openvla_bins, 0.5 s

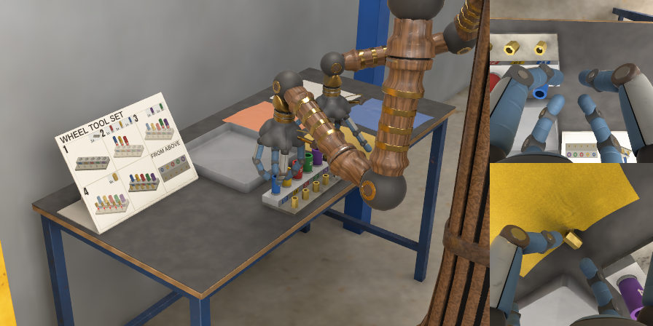R 285 -69 2481, 1 88 47, -53 40 -74, 42, tips 0 -31 179, 144 0 159, 0 31 179, -146 0 157. L 93 33 2106, -8 86 50, 13 51 -85, 36, tips 0 28 179, 28 0 179, 0 -28 179, -28 0 179. Base. Camera 1166, 0 -88 -47

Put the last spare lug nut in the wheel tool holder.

128 132 130 128 128 128 55 128 128 128 128 128 128 128 128 128 128 128 128 128 128 128 128 128 128 47 128 128 128 128 128 128 128 128 128 128 128 128 128 128 128
